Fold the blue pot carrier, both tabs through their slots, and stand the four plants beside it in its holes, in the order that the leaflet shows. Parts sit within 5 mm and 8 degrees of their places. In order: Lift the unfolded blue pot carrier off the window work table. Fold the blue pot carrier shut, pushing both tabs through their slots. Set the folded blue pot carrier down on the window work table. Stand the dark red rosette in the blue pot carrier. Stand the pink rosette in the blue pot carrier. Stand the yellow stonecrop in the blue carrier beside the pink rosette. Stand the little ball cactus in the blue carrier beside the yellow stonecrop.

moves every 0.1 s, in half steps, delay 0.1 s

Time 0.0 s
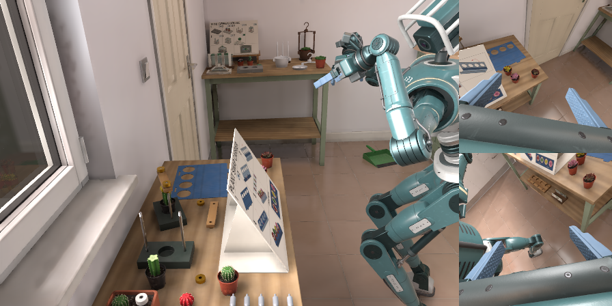C525 R617600636475567430417522551110e675614707 L575578550441557557571504570110e613603470

hold
B501499503
B504497509
B509494518
B513491528
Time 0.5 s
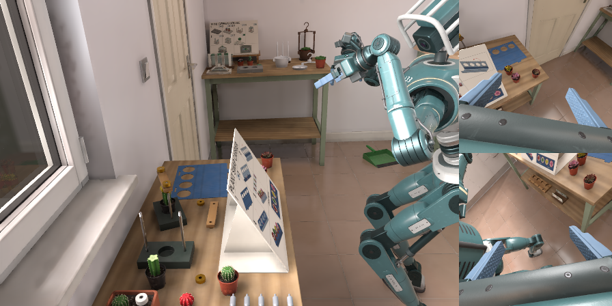C525 R615599636477567430416522549110e671614709 L575578548439557555569504572110e615603469

B517489538
B521487545
B525485552
B529482560
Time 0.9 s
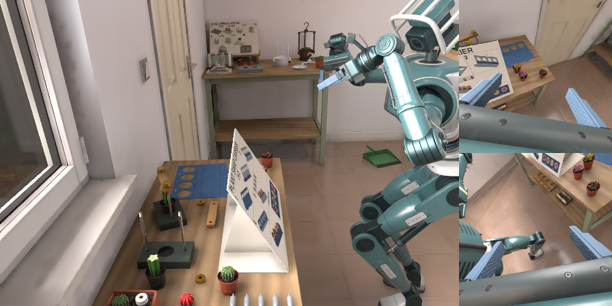C525 R602600634486567427410522537110e648614714 L575578542432557546559504581110e625603469

B531480566
B533480570
B536479575
B537478577
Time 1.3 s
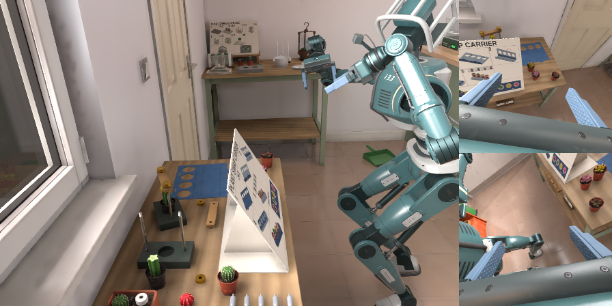C525 R583600628502567426404522517110e611614716 L576578532424557531540504591110e640603472

B538478579
B538478580
B538477580
B537477579
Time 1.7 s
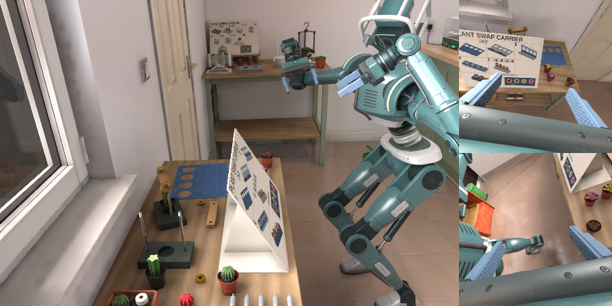C525 R564600616520567429403522493110e569614708 L580578521419557511517504599110e657603479

B536479575
B534480571
B532481567
B529482561
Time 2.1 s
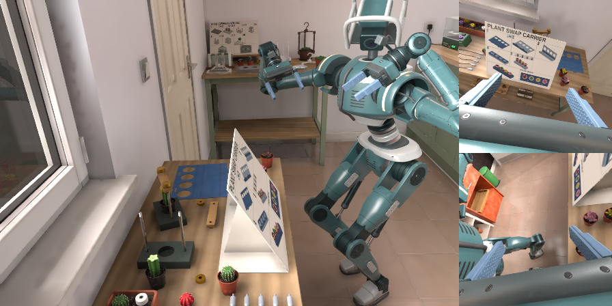C525 R549600601536567435407522472110e533614692 L586578513418557493494504600110e670603488

B526484555
B522486548
B518488539
B514491531
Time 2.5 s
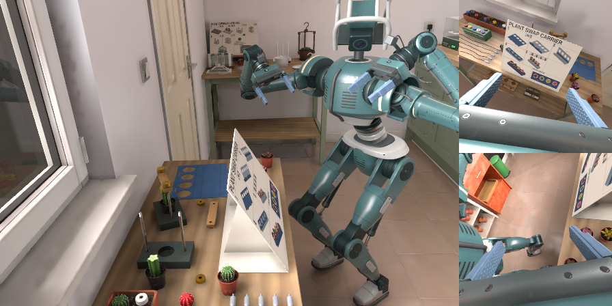C525 R541600591544567441411522459110e516614680 L590578508420557482481504598110e677603495

B510493522
B506496513
hold
hold
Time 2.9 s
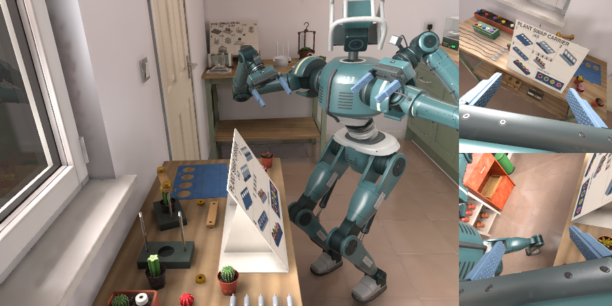C525 R538600586548567444414522454110e506614672 L592578507421557477475504597110e680603499

R484512500502510500460 L501508504495508503460 B500500500
R459528501504520501460 L498516511487516507460
R436546500508532500460 L494526518480526511460
R420558499510544500460 L495532522472536512460
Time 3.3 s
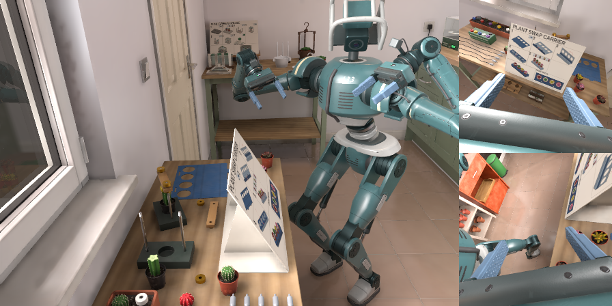C525 R530605586539570440408524468089e507615677 L592581509416551482486512598091e673616497

R410564501513550501460 L493536524468542515460
R408566502513554501460 L493536526467544517460
R410566501513554501463 L496534528465544518461
R411562503513554501500 L498534527465544516500
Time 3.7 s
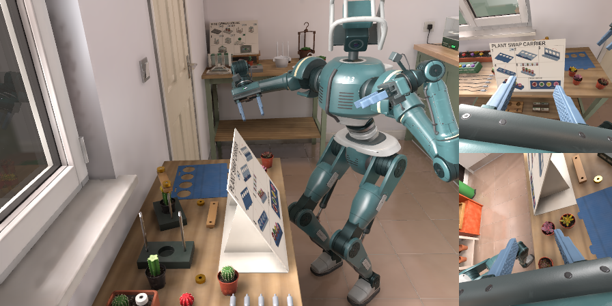C525 R513618586517575436403525504058e509617684 L591588514408539498512533594060e663635501

R411560505513554501500 L497534525465544516500
R411560505513556503500 L498534527465546518500e482560549
R415560504513556503500 L498534527465546518500e500546545
R417560506513554501500 L499534525465544516500
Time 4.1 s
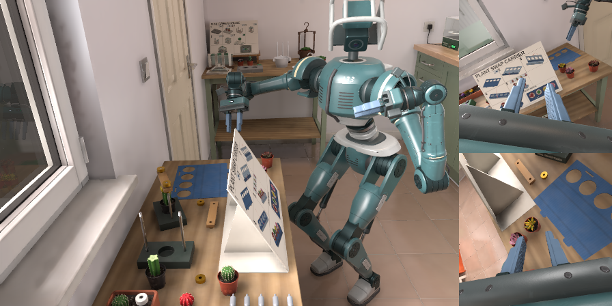C525 R491634587487582444416521550034e510618686 L590596521407528524537562569034e655654514

R416562508515554501500 L499534525465544518500e497528531
R414562509515556501500 L500534527465546518500e506520525
R416558508513556503500 L504534526465546516500e516510517
R414560509513554503500 L504536526463544518500e521504512
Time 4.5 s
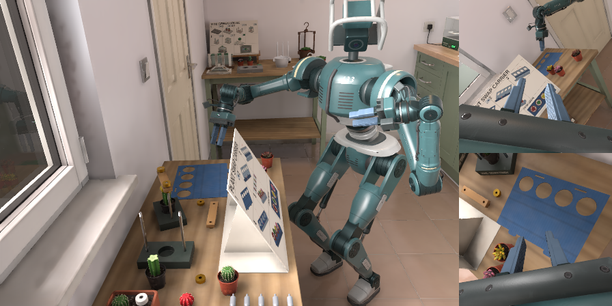C525 R472647589467587463445513582034e509621679 L590603526416526548545582535034e656659520

R412564509513554501500 L504538526463544518500e529498504
R414564511513554501500 L504540526465546518500e532490495
R418558510511550502500 L504542526465546518500e527486492
R424552508511544502500 L504544526465544518500e532478487
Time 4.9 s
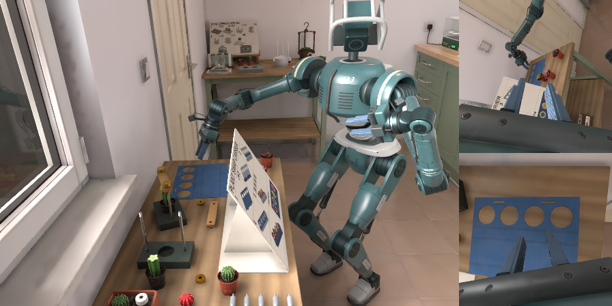C525 R453661592456589488481504598034e508624666 L591612532433531567538592497034e662658520

R444540504509530502500 L503542524467540516500e537472484
R466526501504518501500 L504538520472536512500e523478485
R484510500502510502500 L503528514480526511500e510486490
R496502499 L502518508487514507500e509492494
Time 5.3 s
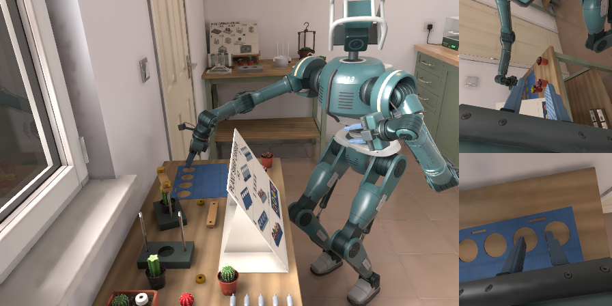C525 R444668593455589500498500600034e508624657 L592620536448539576524592469034e667653517

L501508504495506503500e505494497
L500502502498502500500
hold
hold
R499518506500500500496
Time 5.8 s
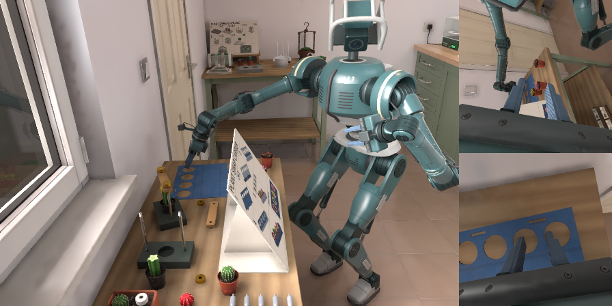C525 R444668593454589500498499600034e508624657 L592621537450541577522591466034e668652517

R496536511
R494540510
R493532504
R496524499
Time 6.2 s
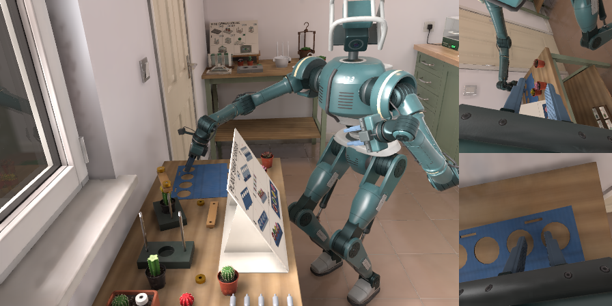C525 R443675595454589500499499600030e509627658 L592621537450541577522591466034e668652517

R498514498
R500506500
R498504500500500500482
hold
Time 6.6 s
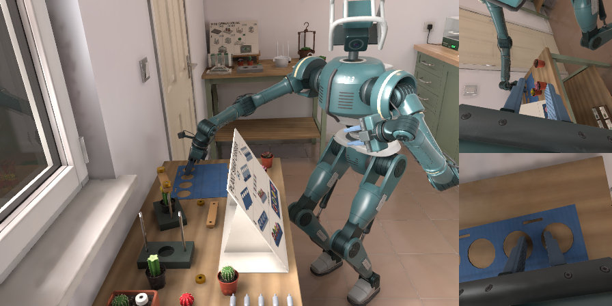C525 R443677594454589500498500600030e509627657 L592621537450541577522591466034e668652517

hold
R499504506
R499504504500502498496
hold
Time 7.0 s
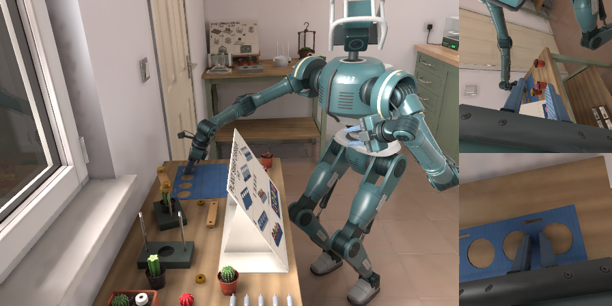C525 R443677594454589499498500600014e509627657 L592621537450541577522591466034e668652517

hold
R500496502
R500486502
R498474500
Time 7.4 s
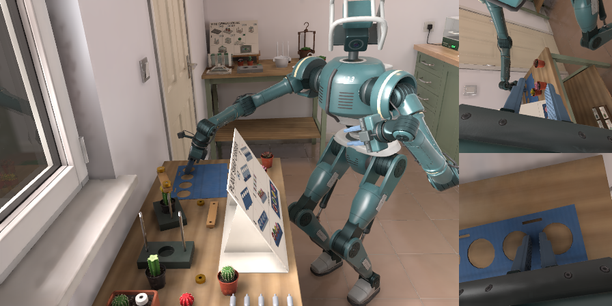C525 R443676594455589499499500600014e509627657 L592621537450541577522591466034e668652517

R500462500
R500438500
R502418500500498500500
R509416502500490498500
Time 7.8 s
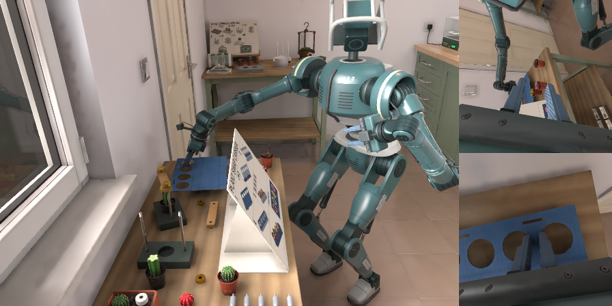C525 R443665594455589499499500600014e508624658 L592621537450541577522591466034e668652517

R518430508500482498500
R535450511499470496500
R550466514498460492500
R571476517498454492500
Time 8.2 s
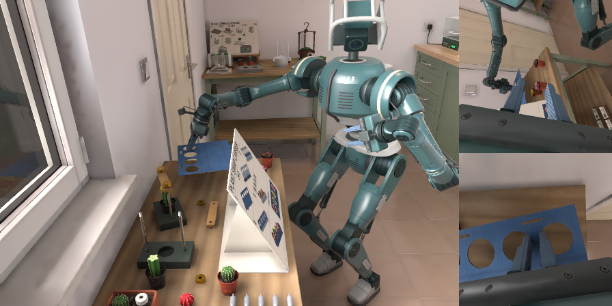C525 R450650597459590489477502597014e506618668 L592621537450541577522591466034e668652517

R588478518499450494500
R597482514499452496500
R602482506501454496500
R603486496501458496500
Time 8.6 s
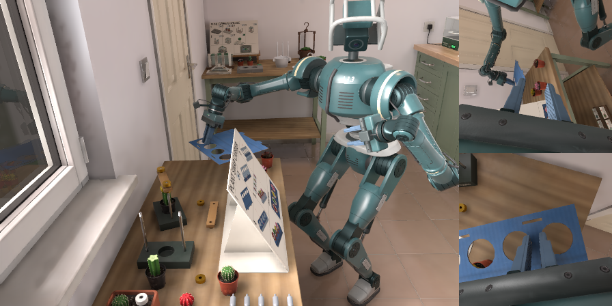C525 R471646599467591475443503582014e509618682 L592621537450541577522591466034e668652517

R601484486501462496500
R599484474502468498500
R596480463502476498500
R588476454
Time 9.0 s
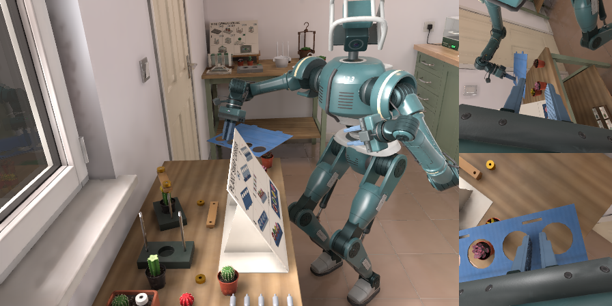C525 R490642595475592469427503568014e509618684 L592621537450541577522591466034e668652517

R581472448500500500500
R578470444499510504500
R574468445497520507500e486466415 L498500502
R569468450497528505500e486436419 L493506514
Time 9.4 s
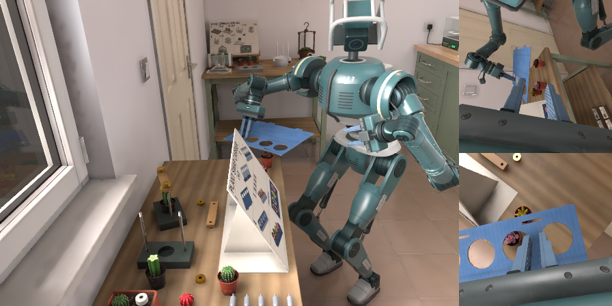C525 R510635582471591470430501572014e505615665 L592621537450541577522591466034e668653517

R560470458497532505500e492426424 L485512526
R543478470497526505500e499440439 L479516533
R525488482498516502500e502462463 L477518536
R511494494e501484485 L479514533
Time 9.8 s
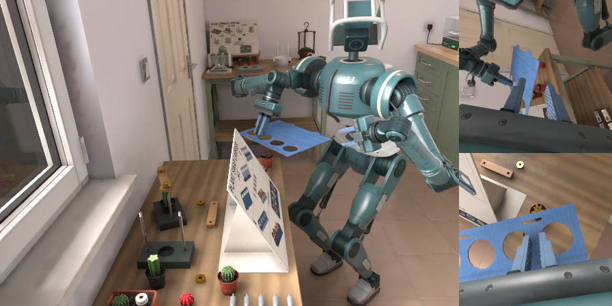C525 R520630575462589475445500583014e505602652 L588625544450541577522591466034e666655519

L483512526
L490506512
L497502503
hold
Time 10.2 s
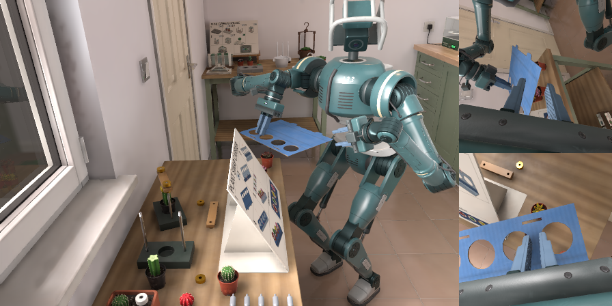C525 R520630575462589475445500584014e505602651 L585626547450541577522591466034e665656520

L500500500
hold
L499504506507500505500
L497510513514498509500
L494516520519498512500
L491518524522498516486
